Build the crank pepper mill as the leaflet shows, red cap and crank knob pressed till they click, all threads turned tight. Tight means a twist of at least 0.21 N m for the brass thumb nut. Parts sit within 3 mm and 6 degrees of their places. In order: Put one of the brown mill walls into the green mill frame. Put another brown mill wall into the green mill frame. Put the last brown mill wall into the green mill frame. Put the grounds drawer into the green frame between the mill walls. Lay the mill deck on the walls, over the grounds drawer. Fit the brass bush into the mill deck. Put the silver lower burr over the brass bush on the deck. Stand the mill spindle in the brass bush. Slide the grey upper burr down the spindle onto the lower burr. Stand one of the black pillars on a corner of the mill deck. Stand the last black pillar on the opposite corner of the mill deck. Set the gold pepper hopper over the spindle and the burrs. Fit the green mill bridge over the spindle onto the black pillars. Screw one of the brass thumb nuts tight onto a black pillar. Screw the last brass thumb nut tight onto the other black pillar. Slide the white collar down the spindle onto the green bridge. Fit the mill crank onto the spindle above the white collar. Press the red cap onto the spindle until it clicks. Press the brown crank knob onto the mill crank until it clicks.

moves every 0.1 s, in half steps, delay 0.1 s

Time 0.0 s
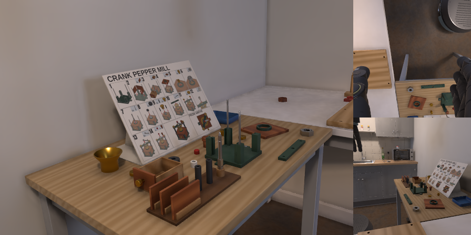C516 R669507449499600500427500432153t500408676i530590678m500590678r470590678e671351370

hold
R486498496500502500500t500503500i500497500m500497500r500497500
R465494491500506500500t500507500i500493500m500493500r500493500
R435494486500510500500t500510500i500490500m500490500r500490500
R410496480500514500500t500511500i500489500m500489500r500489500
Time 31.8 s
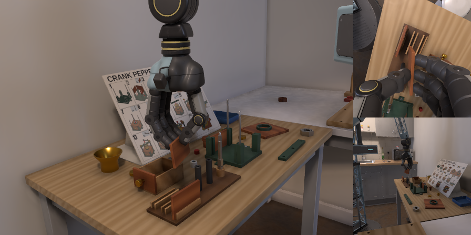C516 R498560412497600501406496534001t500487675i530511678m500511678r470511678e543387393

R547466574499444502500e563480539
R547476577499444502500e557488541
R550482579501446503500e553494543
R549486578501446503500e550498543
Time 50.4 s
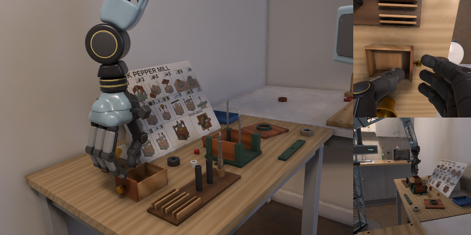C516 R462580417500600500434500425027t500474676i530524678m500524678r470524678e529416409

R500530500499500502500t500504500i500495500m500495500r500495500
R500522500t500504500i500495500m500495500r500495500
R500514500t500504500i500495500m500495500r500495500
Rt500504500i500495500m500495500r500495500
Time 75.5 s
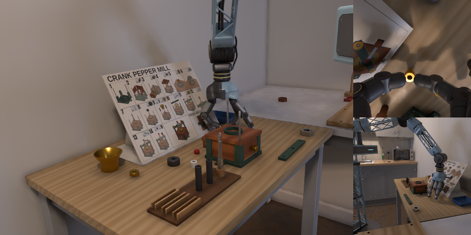C516 R535594519500600501600500492012t500477658i530604672m500513661r470603672e539445436

R493418488499498494500
R482404473499498494500
R473398458498498492500i500497501r500497501e468432436
R465404438499498490500e460434423
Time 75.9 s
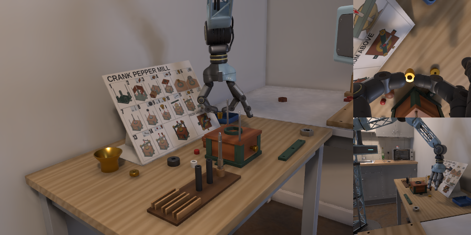C516 R533577515502600501600498493012t500477658i530597675m500513661r470597675e537433429

R460418420498498489500e458436412
R469438402498498489500e460440408
R487456390498496489500e464444406
R513476384498496489500
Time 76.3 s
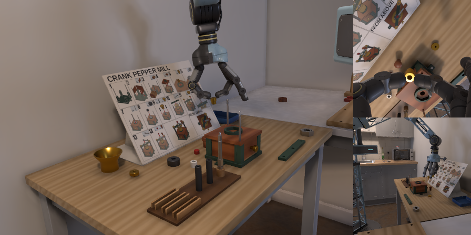C516 R526561498509600500599491495012t500477658i530595676m500513661r470595676e529419412

R535494386499498490500
R549520405498498492500
R549542427498498492500
R536558454
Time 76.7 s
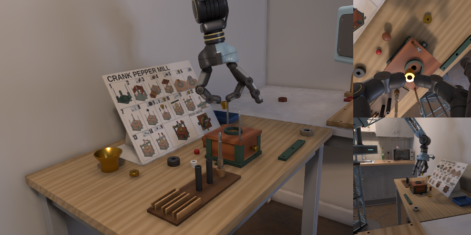C516 R533561476515599501599485497012t500477658i530595676m500513661r470595676e526409397

R519562475499500494500
R509554489
R502542497
R501522498
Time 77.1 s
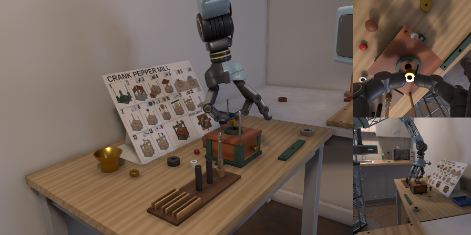C516 R537573472518598500598482497012t500477658i530595676m500513661r470595676e523414398

R500506500
hold
hold
R500500500
R502504501
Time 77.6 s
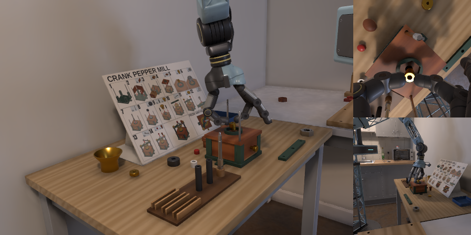C516 R537575471518598500598482497012t500477658i530595676m500513661r470595676e522416399

R501508503498500499500
R501510503
R500510500
R501508498501500503500
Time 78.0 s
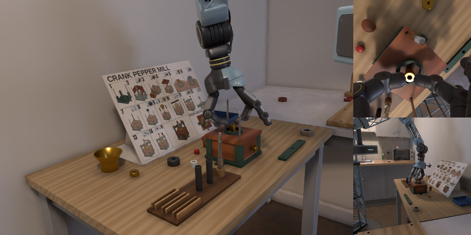C516 R537577472519598499598481497012t500477658i530595676m500513661r470595676e522418400

R500504500501500506500
R503504502499500512500
R507506500499500519500
R509506501501500524500
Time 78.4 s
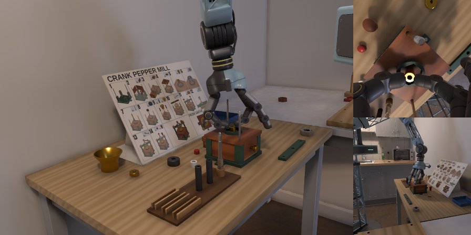C516 R537579472511599500599489497012t500477658i530595676m500513661r470595676e528415406

R507506500501500524500
R504506501501500517500
R503506499
hold
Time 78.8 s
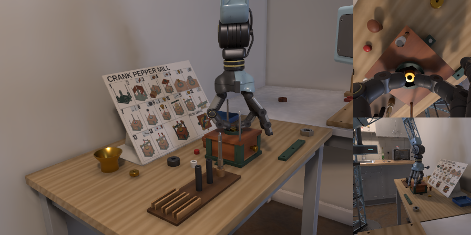C516 R538580472500600500600501497012t500477658i530595676m500513661r470595676e539409415

R500502500
R500502500
hold
Rt500506497m500490494
Rt500503499m500496498
R500500500t500499500m500500501
R500498500m500501500
R502494501
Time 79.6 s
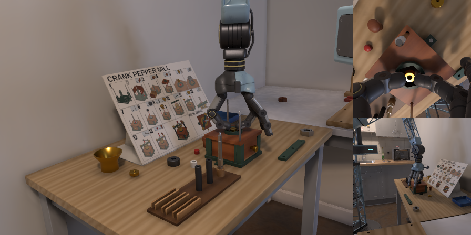C516 R538580472499600500600501497012t500477658i530595676m500513661r470595676e539409415

R503480502t500498500i500502499m500502500r500502499
R509462504t500496500i500514493m500508500r500514493
R532456517t500497500i500520489r500520489
R560462533t500499500i500520488m500506499r500520488
